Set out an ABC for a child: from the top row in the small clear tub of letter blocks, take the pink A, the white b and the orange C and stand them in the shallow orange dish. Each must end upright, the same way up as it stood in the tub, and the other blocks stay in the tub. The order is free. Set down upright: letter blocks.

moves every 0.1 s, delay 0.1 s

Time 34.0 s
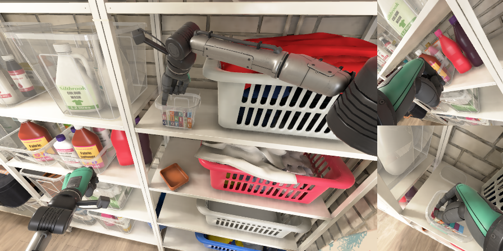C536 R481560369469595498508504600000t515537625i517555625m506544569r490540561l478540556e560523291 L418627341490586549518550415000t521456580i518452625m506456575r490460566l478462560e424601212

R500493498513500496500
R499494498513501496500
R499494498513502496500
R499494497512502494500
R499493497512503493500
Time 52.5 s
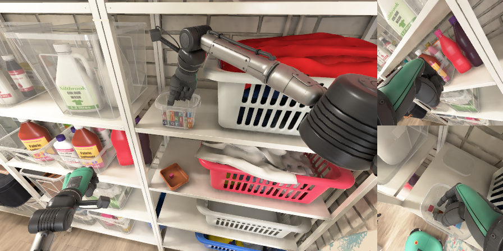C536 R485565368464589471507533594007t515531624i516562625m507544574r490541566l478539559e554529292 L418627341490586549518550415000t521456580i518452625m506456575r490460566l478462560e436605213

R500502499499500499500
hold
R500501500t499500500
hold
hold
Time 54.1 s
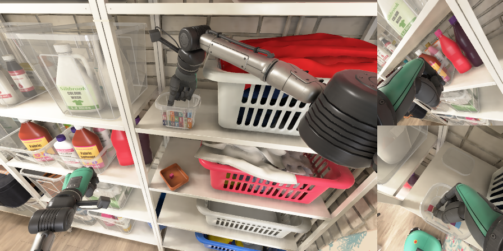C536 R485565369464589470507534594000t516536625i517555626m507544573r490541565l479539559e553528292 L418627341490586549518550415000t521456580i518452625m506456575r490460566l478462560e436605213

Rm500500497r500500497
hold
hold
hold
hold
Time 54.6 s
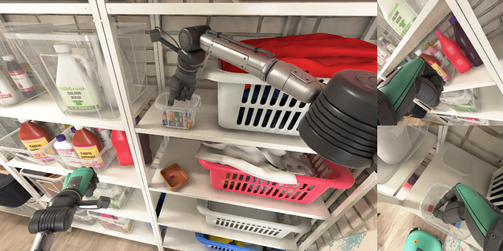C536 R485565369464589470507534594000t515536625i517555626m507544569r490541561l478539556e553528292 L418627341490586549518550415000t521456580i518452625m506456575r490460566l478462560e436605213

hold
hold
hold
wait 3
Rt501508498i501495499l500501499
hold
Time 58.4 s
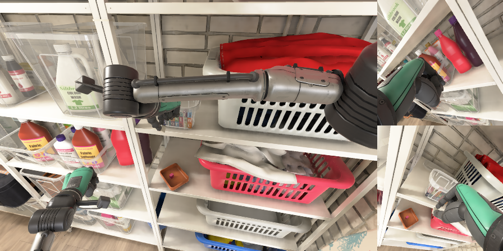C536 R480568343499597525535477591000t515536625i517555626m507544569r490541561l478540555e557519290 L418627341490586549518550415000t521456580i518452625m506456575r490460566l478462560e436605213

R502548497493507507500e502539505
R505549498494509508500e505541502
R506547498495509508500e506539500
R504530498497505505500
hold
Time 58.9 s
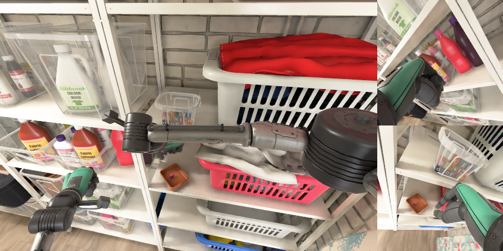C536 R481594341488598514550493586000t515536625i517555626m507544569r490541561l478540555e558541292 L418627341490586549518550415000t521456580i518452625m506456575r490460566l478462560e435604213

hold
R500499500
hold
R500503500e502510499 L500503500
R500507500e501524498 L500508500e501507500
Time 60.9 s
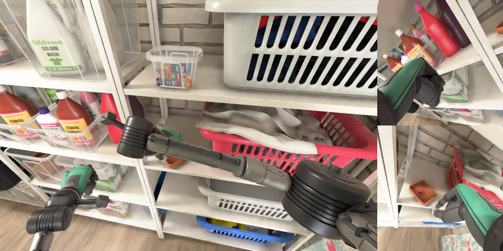C538 R480595336488598514550494586000t515536625i517555626m507544569r490541561l478540555e555564285 L417628336490587548518550415000t521456580i518452625m506456575r490460566l478462560e436601208

R500520500e498533499 L500521499e500519500
R500520500e497533499 L500520500e500519500
R500519500e496534498 L500519500e500519500
R499518499500499500500e495535498 L500518500e500519500
R499514499e494534498 L500515500e500519500
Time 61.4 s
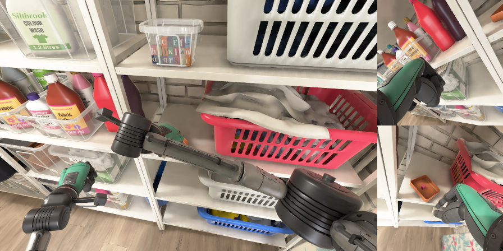C540 R480593332488598514550494586000t515536625i517555626m507544569r490541561l478540555e553569280 L416626331490587548518549415000t521456580i518452625m506456575r490460566l478462560e435599203

R500509500e493528497 L500509500e500514500
R500504500501500500500e493518495 Le500507500
Re496508495 L500500500501500500500
R500500499
hold
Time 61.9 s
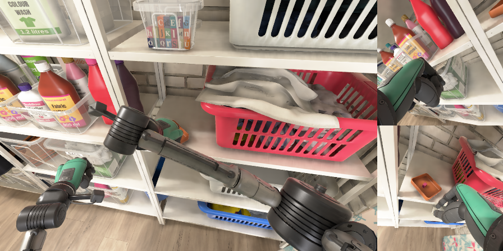C542 R479590329487598514550494586000t515536625i517555626m507544569r490541561l478540555e549576276 L416623329490586549518550415000t521456580i518452625m506456575r490460566l478462560e435599201

hold
R504509517497505505500e504495504
R507516532494509510500e507489508
R509517537492510512500e508486509
R509515536493510512500e507484510
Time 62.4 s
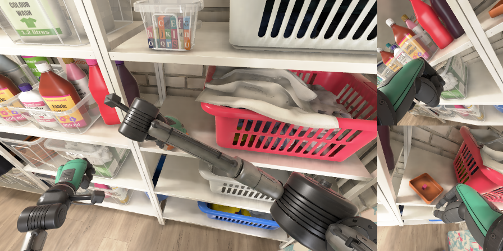C542 R481594338480597510557504582000t515536625i517555626m507544569r490541561l478540555e551573278 L416623329490586549518550415000t521456580i518452625m506456575r490460566l478462560e435599201

R508512536494509512500e505482510
R507511535494508511500e503482509
R505510531494507510500e500483508
R504512526495506509500e498486506
R503513520496504508500e498489504
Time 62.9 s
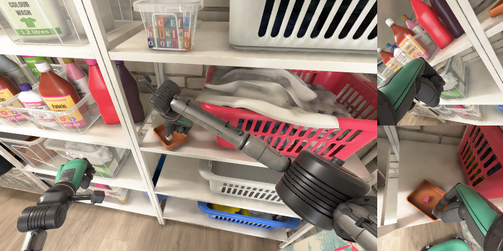C542 R483601355462592502565526571000t515536625i517555626m507544569r490541561l478540555e552564283 L416623329490586549518550415000t521456580i518452625m506456575r490460566l478462560e435599201

R502515513496502506500e498492503
R501514506e499496502
R501511502499500501500e501499501
R501508501500500501500e502499501
R501506500e502498501
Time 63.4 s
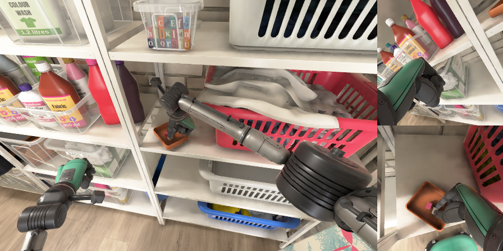C542 R483608360455589499565534568000t515536625i517555626m507544569r490541561l478540555e551560284 L416623329490587549518550415000t521456580i518452625m506456575r490460566l478462560e435599201

R500504500
hold
hold
hold
R501503500t501504499i500497499
R502502501t500501500i500501500e501496502
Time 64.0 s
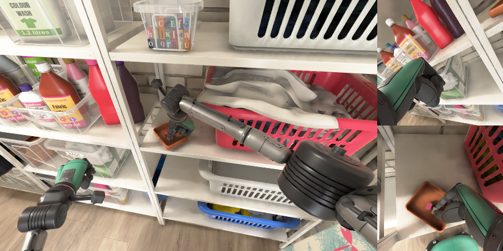C542 R483609360454589499565534568000t516536625i517555626m507544569r490541561l478540555e552560285 L416623329490586549518550415000t521456580i518452625m506456575r490460566l478462560e435599201

R502503501t500499500e502494502
R502503502499501500500t500499500i500502500e501495502
R502502501t499498500i500503500e501496502
R501501500500500499500t499498499i500503500e501496502
R501496500501500498500t498494499i499507500m500500502r500500502l500500502e501493502
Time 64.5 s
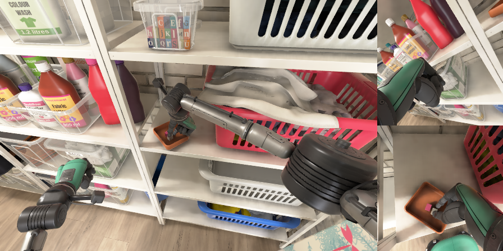C542 R484608361454589499565534568003t517533626i517557626m507544569r490541561l478540555e553557285 L416623329490586549518550415000t521456580i518452625m506456575r490460566l478462560e435599201

R500490498502500497500i499505499m500500504e502489503
R499481490504498494500t498497499m500499503r500500502e507482505
R498478480506497490500t499502500m500500502r500500502l500500502e510480505
R497481471507495488500i499500500m500500502r500500502e510485503
R495486464506492487500r500500502e507489502
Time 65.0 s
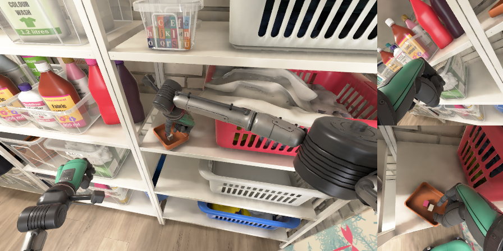C542 R484601355465594505566521572009t515529625i516563625m507544573r490541564l478540558e556550287 L416623329490587549518550415000t521456580i518452625m506456575r490460566l478462560e435599201

R493487460505490487500r500500502l501500501e503490502
R491487459506490488500l501499501e501492501
R490485458506490489500e499495501
R489483459506490490500l500499501
R493490474503493493500
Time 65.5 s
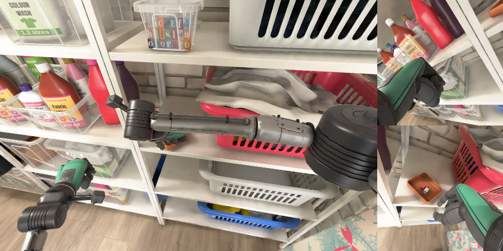C542 R480593334485598512555498584008t515531625i515563625m507544574r490541566l479539559e558545288 L416623329490587549518550415000t521456580i518452625m506456575r490460566l478462560e435599201

R497496491
hold
hold
R500499500 L501499500
R500496499e500504498 L501496500e500497500
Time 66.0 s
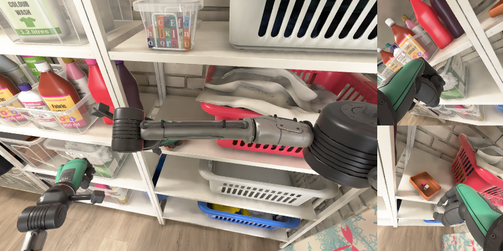C542 R479591329488598513551494586008t515531625i515563625m507544574r490541566l478539560e557544288 L416623329490587549518550415000t521456580i518452625m506456575r490460566l478462560e435599201

R500490499e500507495 L500491500e499492500
R499485500501500500500e499504493 L500485500e500487500
R499481500e498499491 L500481499e501483500
R499477499e498495491 L500476500e500481500
R500473499e498492491 L500473500e499481501
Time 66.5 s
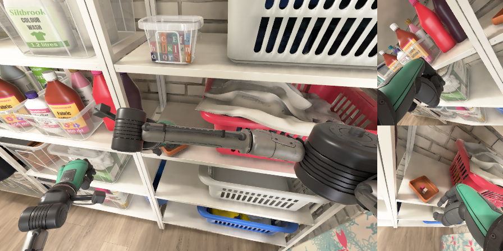C540 R480591332488598514551494586008t515531625i515563625m507544574r490541566l478539560e557553288 L417623332490586549518550415000t521456580i518452625m506456575r490460566l478462560e435602204

R500476500e498491492 L500476500e500481500
R499480500e498489492 L500480500e501481500
R499481500e498488493 L500481500e501481500
R500480500500499500500e498488493 L500480500e500481500
R500481500e499488493 L500480500e500480500
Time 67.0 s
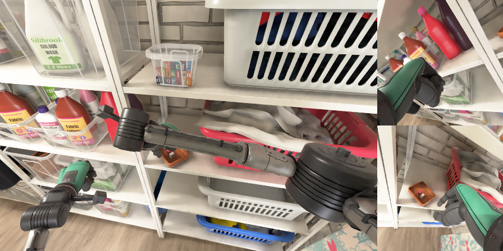C538 R480591336488598514551494586008t515531625i515563625m507544574r490541566l478539560e556559288 L417623336490586549518550415000t521456580i518452625m506456575r490460566l478462560e436604208

R500481500e498487493 L500480500e500480500
R500480500e497487494 L500480500e501480500
R500479500e497487494 L500480500e501480500
R500480500e497487494 L500480500e500480500
R500481500e497487494 L500480500e500480500
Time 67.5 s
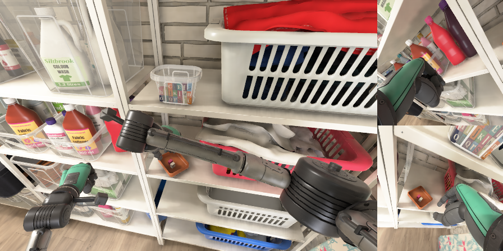C537 R481592339488598514550494586008t515531625i515563625m507544574r490541566l478539560e555565287 L418624339490586549518550415000t521456580i518452625m506456575r490460566l478462560e436605211

R500481500e497487494 L500481499e500480499
R500481500e497488494 L500481499e501480499
R500481499e496489494 L500482500e501480500
R499481499e495490493 L500481500e500480501
R499481500e495491493 L501480500e500480500
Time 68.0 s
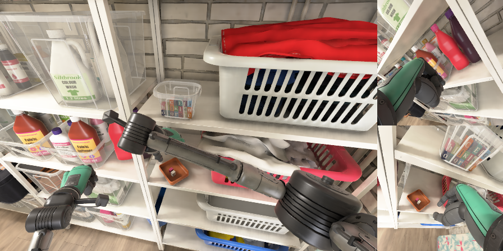C536 R481593340488598514551494586008t515531625i515563625m507544574r490541566l478539560e553569286 L418625340490586549518550415000t521456580i518452625m506456575r490460566l478462560e437606213

R500484501e495493492 L500483500e501480500
R500489500e495496491 L500489500e501482500
R500494500e494503491 L500495500e501489500
Re496506494 Le501497500
hold
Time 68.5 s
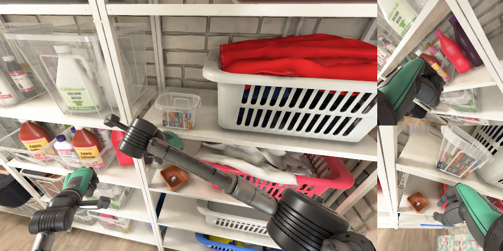C536 R481596341488598513551494586008t515531625i515563625m507544574r490541566l479539560e550576282 L418628341490587549518550415000t521456580i518452625m506456575r490460566l478462560e437605213

hold
hold
R499495500
R498477500503496497500e503480512
R496458500505493494500e507459522
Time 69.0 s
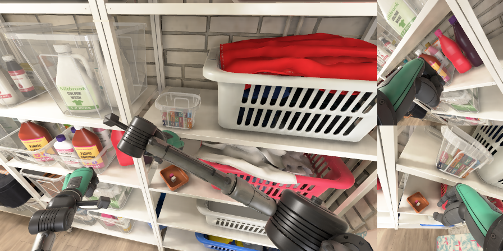C536 R481594341489598514550494586008t515531625i515563625m507544574r490541566l478539560e550576281 L418627341490586549518550415000t521456580i518452625m506456575r490460566l478462560e437605213

R497451501506493493500e507449523
R498452501506493493500e507449518
R500455502506494494500e507451513
R502458504506495495500e507452509
R505459510506495495500e511453505
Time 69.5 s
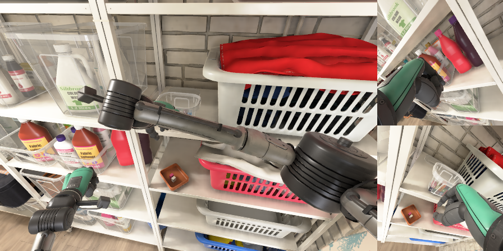C536 R480569342498597525537477590008t515531625i515563625m507544574r490541566l478539560e554551291 L418627341490586549518550415000t521456580i518452625m506456575r490460566l478462560e437605213

R509460518506496496500e511451502 Le500499500
R511466524505497497500e510455499
R512476527504497497500e509466497
R510486526503497498500e507480497
R508495524501497500500e504494499
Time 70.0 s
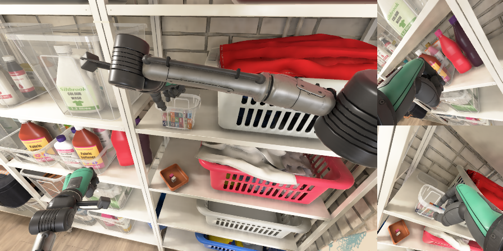C536 R485552354503594535528466590008t515531625i515563625m507544574r490541566l478539560e559528292 L418628341490586549518550415000t521456580i518452625m506456575r490460566l478462560e437605213

R506499524
R506501524499498501500
R505504524498498502500
R505505523498498502500e499500500
R503504514e500495499
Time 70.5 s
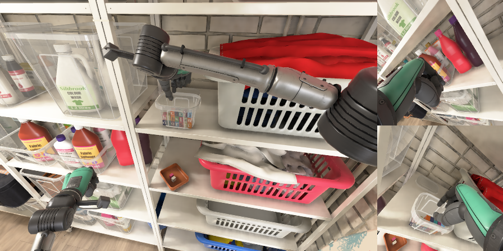C536 R488552367500595532525469591008t515531625i515563625m507544574r490541566l479539560e559527292 L418627341490586549518550415000t521456580i518452625m506456575r490460566l478462560e437605213

Re500499500
hold
R500499499
hold
hold
R502504500498494504500
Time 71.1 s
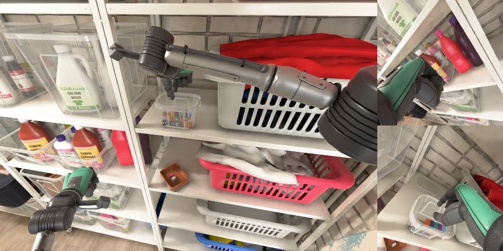C536 R489553369500595532525469592008t515531625i515563625m507544574r490541566l478539560e559527292 L418627341490586549518550415000t521456580i518452625m506456575r490460566l478462560e437605213

R503507499496488507500
R505508499494488508500
R504507500493491508500
R502508501491494508500
R501508502488496508500
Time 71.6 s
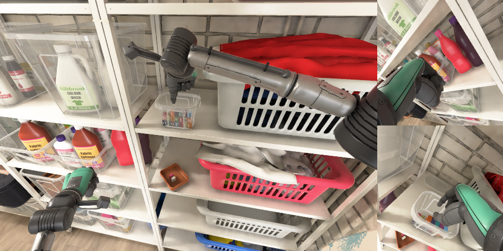C536 R489556369485596523513478597008t515531625i515563625m507544574r490541566l478539560e567531291 L418627341490586549518550415000t521456580i518452625m506456575r490460566l478462560e437605213

R500507503487498508500e499504500
R500506502487498508500e495502502
R501506501486498507500
R502506501486499506500
R501506501486500506500
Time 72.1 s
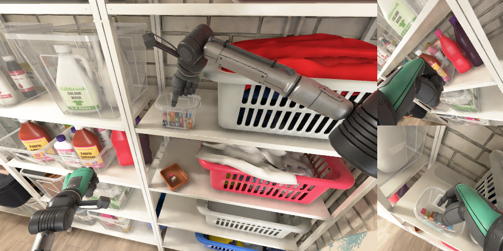C536 R489561369470595498509504600008t515531625i515563625m507544574r490541566l478539560e567534292 L418627341490586549518550415000t521456580i518452625m506456575r490460566l478462560e438605213

R500505500486500505500
R500505500486500504500
R500505500487500504500e484495501
R500503500492500503500e492493500
R502501501497500501500
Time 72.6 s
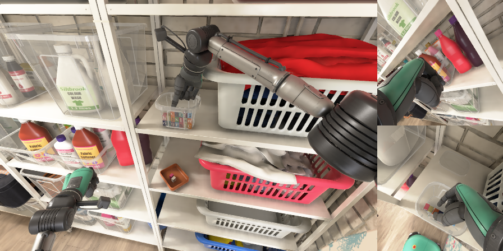C536 R489564368462589474506531595008t515531625i515563625m507544574r490541566l478539560e559534293 L418627341490586549518550415000t521456580i518452625m506456575r490460566l478462560e438605213

hold
hold
R502501500499500498500
R501500500499500496500
R500499501499500496500
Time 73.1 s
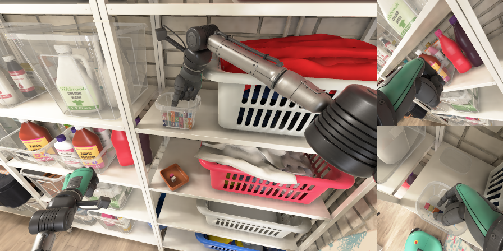C536 R489564368463588471507534594007t515531625i515563625m507544574r490541566l478539560e557533293 L418627341490586549518550415000t521456580i518452625m506456575r490460566l478462560e437605213

R500500501499500496500e492492498
Re496492499
R500499499
hold
hold
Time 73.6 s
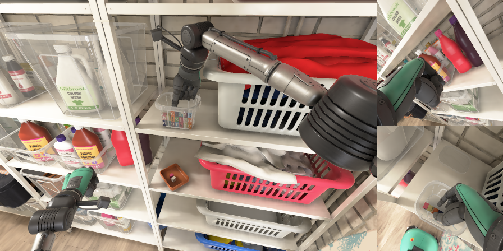C536 R489564368468590470509534593007t515531625i515563625m507544574r490541566l478539560e554529292 L418627341490586549518550415000t521456580i518452625m506456575r490460566l478462560e438605213

hold
R500502500
R499504500
R500504500e501498500
R500504499e501497501
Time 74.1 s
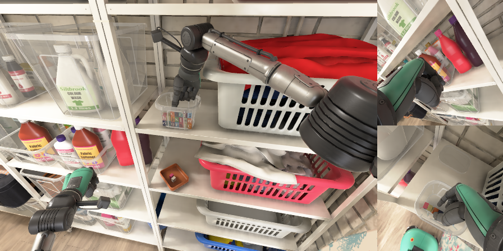C536 R489565368468590470509534593007t515531625i515563625m507544574r490541566l478539560e554530292 L418627341490586549518550415000t521456580i518452625m506456575r490460566l478462560e437605213

Re502499500
Rt500501499
hold
hold
Rt499500500
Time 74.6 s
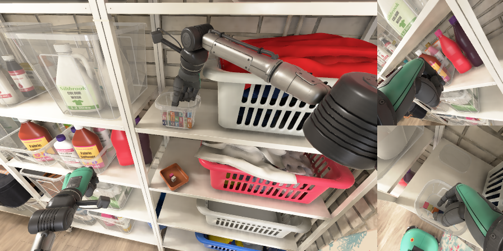C536 R489565367468590470509534593007t516531624i515563625m507544574r490541566l478539560e555529292 L418627341490586549518550415000t521456580i518452625m506456575r490460566l478462560e437605213

Rt499504500i500495500
R500501500
Ri501495500
Rt500505500i501495500
Rt499505500i500495500
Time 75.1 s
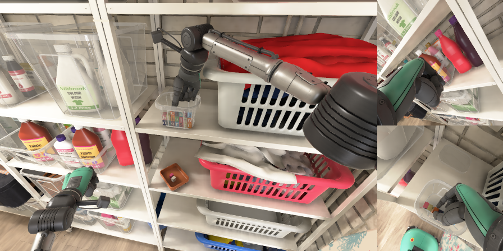C536 R489565368468590470509534593003t516533625i516557626m507544574r490541566l478539560e555529292 L418627341490586549518550415000t521456580i518452625m506456575r490460566l478462560e437605213

Rt499506500i500497500
Rt499508499i500500499
Rt499509499
Rt499510499
Rt500508497i501493498m500500499r500500499l500500499
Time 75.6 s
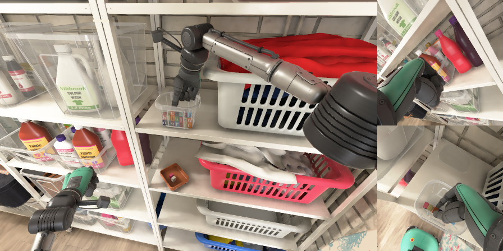C535 R489565368468590470509534593000t516535626i516557626m507544574r490541566l478539560e555528292 L418627341490586549518550415000t521456580i518452625m506456575r490460566l478462560e437605213

Rm500500497r500500497l501501498
Ri501493499l501500497
Ri501495499m500500497r500500497l501500497
Rm500500497r500500497l500500498
hold
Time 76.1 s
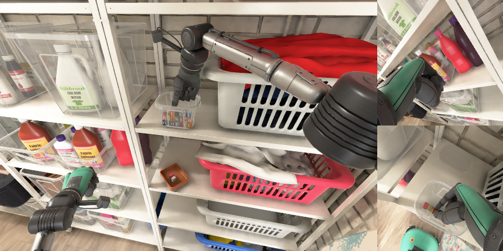C536 R489565368468590470509534593000t516535625i516554626m507544570r491540562l479539556e555528292 L418627341490586549518550415000t521456580i518452625m506456575r490460566l478462560e437605213

hold
hold
hold
hold
hold
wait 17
